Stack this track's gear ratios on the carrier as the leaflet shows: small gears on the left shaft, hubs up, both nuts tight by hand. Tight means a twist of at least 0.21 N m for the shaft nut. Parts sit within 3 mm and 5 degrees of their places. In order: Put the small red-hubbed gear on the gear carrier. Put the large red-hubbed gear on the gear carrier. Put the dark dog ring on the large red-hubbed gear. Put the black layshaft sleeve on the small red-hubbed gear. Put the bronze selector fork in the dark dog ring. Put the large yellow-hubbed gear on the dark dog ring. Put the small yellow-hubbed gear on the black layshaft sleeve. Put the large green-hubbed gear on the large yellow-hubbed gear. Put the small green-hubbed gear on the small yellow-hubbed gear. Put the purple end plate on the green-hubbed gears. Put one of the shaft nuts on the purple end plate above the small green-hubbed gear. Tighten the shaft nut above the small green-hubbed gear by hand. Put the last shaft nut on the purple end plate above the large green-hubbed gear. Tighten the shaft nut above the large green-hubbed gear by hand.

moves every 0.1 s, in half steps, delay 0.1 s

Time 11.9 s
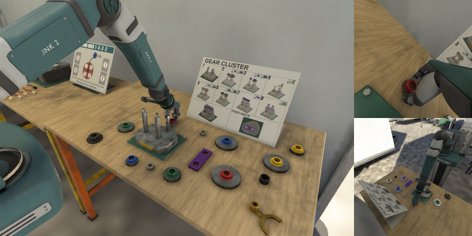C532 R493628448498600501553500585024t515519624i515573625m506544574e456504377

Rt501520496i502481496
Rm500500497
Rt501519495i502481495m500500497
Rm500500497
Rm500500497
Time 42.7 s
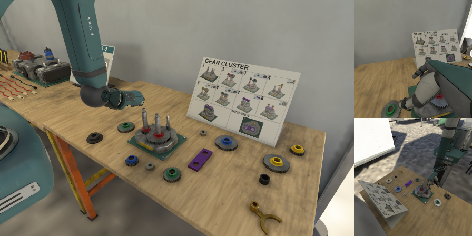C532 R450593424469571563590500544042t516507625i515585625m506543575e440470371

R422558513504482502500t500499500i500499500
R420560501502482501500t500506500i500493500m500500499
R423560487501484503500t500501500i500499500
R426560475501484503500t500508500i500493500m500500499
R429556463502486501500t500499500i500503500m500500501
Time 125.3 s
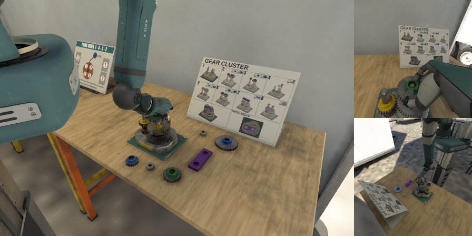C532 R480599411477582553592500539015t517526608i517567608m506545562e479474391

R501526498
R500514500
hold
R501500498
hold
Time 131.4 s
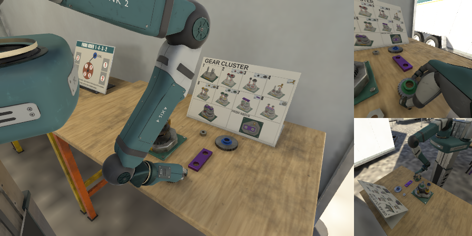C532 R494629367504582558600500494036t517512624i516582626m506543573e505515364

Rm500500497
Rt499521497i501480497m500500497
Ri501479497m500500497
Rm500500497
hold
Rm500500497
R498490505500498500500
R494462517500494500500m500500497
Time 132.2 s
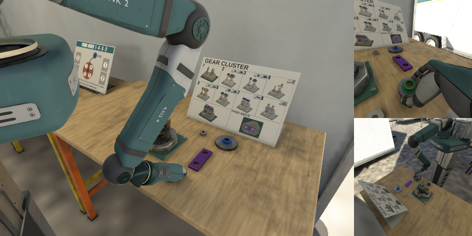C532 R494628367503582557600500494034t517513625i516581626m506543566e505514365

R489434533500488500500
R481420546500482500500
R476420557500478500500t503520497m500501499
R474422563500476500500
R473424564500476500500
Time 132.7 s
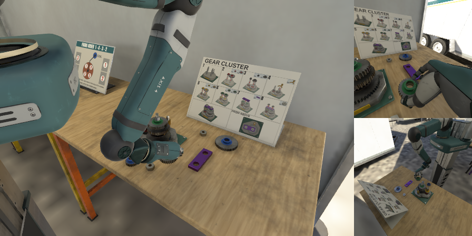C532 R490610378495582557600500509034t515513625i515581626m506544563e499492377

R471424564500478500500
R468424565502478501500
R467426566502478501500
R464438569500478500500
R460458572500476500500
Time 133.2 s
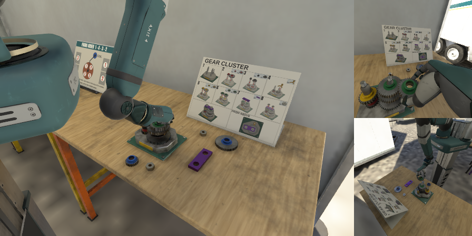C532 R482590396483582554595500530035t516513625i515581626m506544563e483466386

R453480578502476501500
R449498582502476501500
R452506577500478500500
R461506561500482500500
R474502539502488501500
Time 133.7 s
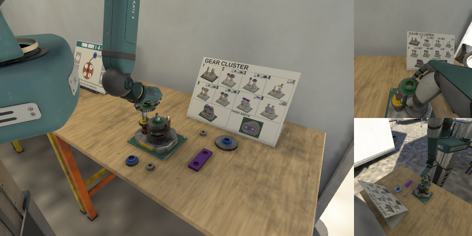C532 R469588416472582549587500549035t516513625i515581626m506544563e468460392

R488500517
hold
R500498500500500500500
hold
hold
R501516498
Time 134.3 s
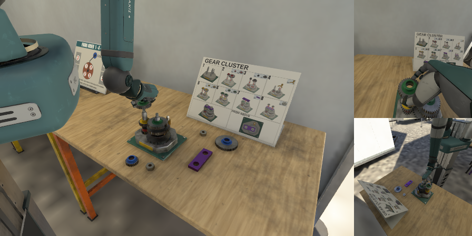C532 R467588420470582549585500552035t516513625i515581626m506544563e466460393

R501532498
R499538497
R498536499
R501538498
R501538498
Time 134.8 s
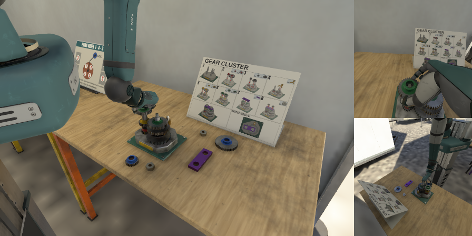C532 R467597420470582549585500552035t516513625i515581626m506544563e467471396

R500532500
R500522500
R501510498
hold
hold
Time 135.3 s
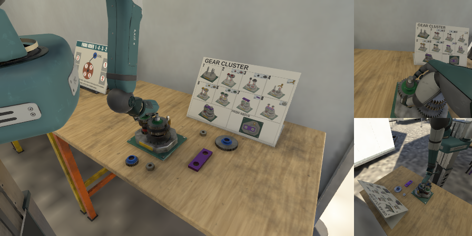C532 R467603420470582549585500552035t516513625i515581626m506544563e468477397

Rt501516498i501485498
Rt500505500i500495500
R500498500t500499500i500501500
Rt500497500i500503500
Rt500495500i500505500
Rt499493500i500507500m500499505
Rt499495500i500504500m500500506
Rm500500506
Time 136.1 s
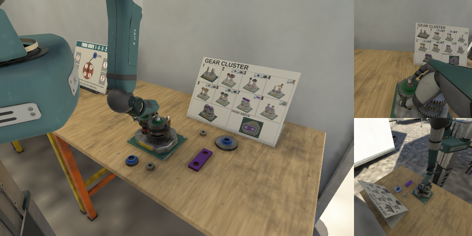C532 R467603420470582549585500552045t516506625i515588626m506544566e468476397

Rm500500506
Rm500499505
Rt500501500
Rm500500502
R501496498t500503500i500496500
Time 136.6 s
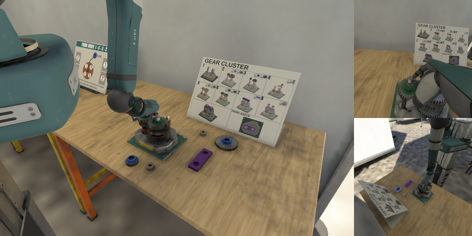C532 R467603420470582549585500552046t515505625i515589626m506543574e468476397

R508472493502504501500
R519446482504508502500t500503500
R539440463507518503500t500499500i500501500
R560448446512528503500t500504500i500495500m500500499
R570476438512532503500t500502500i500499500m500501500
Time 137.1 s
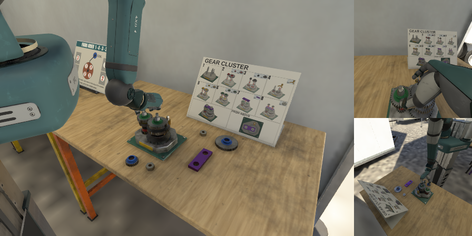C532 R475591412476579557591499541041t515508625i515584626m506543574e475468391

R573508437514534504500t500505500i501494500m500500499
R571528436514536504500t500500499i500502500m500500501
R572538434514536502500
R571548436513536501500
R570560438513534501500t500499500
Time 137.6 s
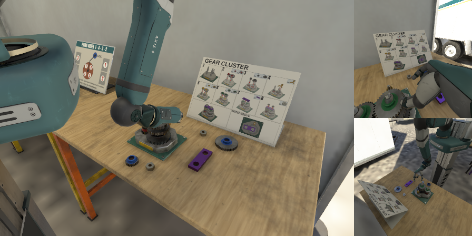C532 R495598396494570571600499509039t515510624i515584626m506544575e494483382

R568568439513534500500
R565572440512532499500
R564572441512530499500
R562570442512530499500
R553560452509524500500
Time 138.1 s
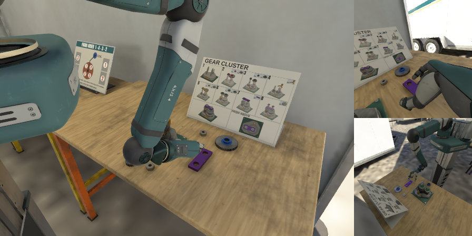C532 R512617381516561578598500480040t515509624i515584626m506544575e506507366

R540546461507518499500
R522524477503510499500
R509508491
R503500497
hold
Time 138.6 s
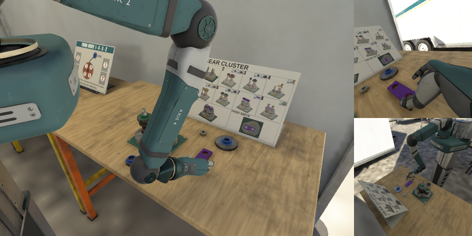C532 R518623376523559578596500471040t515509624i515584626m506544575e508514360

R502500501
R504508515500498500500
R507516527500494500500
R507520532500494500500
R506520529500494500500t500505501i500496500
R505520522
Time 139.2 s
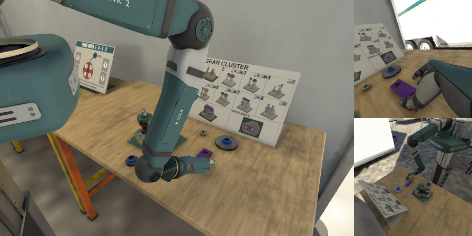C532 R519626382520558579597500475040t515509624i515584626m506544575e506516363

R503518512500498500500t500504500i500496500
R501510507m500500499
R499504502t500508499i501491499m500500497
Rt500516498i501483498
Rt500520496i501480496m500500497
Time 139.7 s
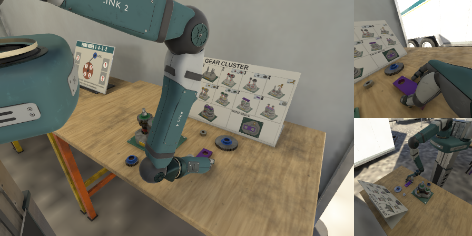C532 R520629385519558579597500477028t517517624i516576625m506544573e505517363

Rt500520496i501482496m500500497
R500502500497498501500i501481496m500500497
R500500500488496503500m500500497
R501498503480492506500m500500497
R501498503473488505500m500500497
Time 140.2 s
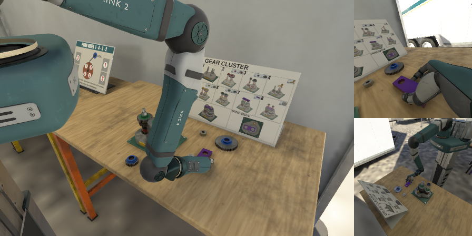C532 R520629385517563576598500479023t517521624i516573625m506544568e506513364

R501498503469484506500
R502498505466482507500t500519496m500500497
R502498505467480505500
R500498504468478503500
R499500506469476501500m500501499
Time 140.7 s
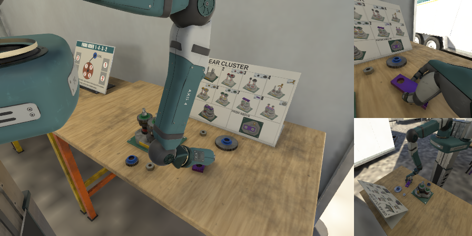C532 R521628385504582557600499495022t517522624i515572625m506544564e508500366

R499500506471474500500t499515497i502485497m500501499
R499500506472474498500t499517496i502483496
R499500506472472498500t499518496i503482496
R500500504473472496500
R500500504476472495500
